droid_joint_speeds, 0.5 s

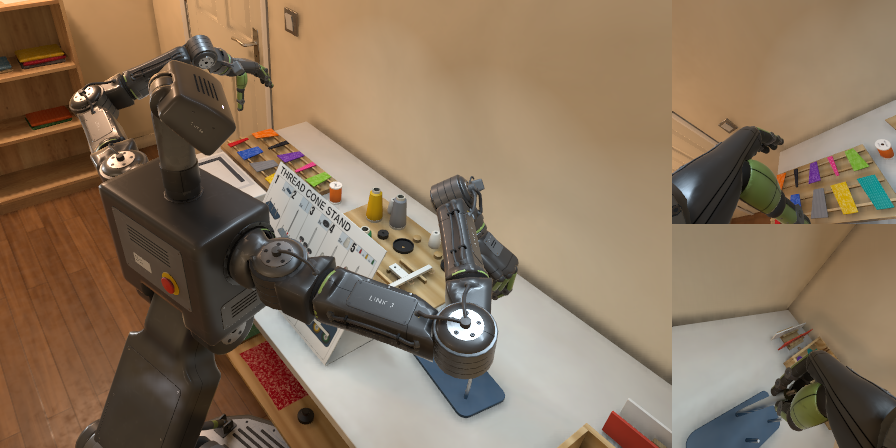R joints 101 82 -87 121 63 -116 108, 371 -463 237, 0 0 -100, 17 -99 0, 0, tips 11 36 124, 26 51 125, 3 48 123, -10 43 56, -22 42 51. L joints 99 73 -77 104 71 -66 33, 543 372 330, 26 0 -96, -96 1 -26, 96, tips 15 12 123, 21 -106 124, 4 -106 125, -13 -107 122, -28 -104 102. Torso joints 453. Base. Camera -447 -720 1008, 62 49 -61, 64 -77 2

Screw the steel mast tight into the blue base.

[0.19, 0.00, -0.21, 0.00, 0.02, 0.03, 0.01, 1.00, -0.016, -0.007, 0.003, 0.002, 0.006, 0.005, 0.002, 0.004, 0.004, 0.000, 0.000, 0.000, 0.000, 0.000, 0.000, 0.00, 0.00, 0.00, 0.00, 0.00, 0.00, 0.00, 0.00, 0.000, 0.000, 0.000, 0.000, 0.000, 0.000, 0.000, 0.000, 0.000, 0.000, 0.000, 0.000, 0.000, 0.000, 0.000, 0.000, 0.000, 0.000, 0.000]
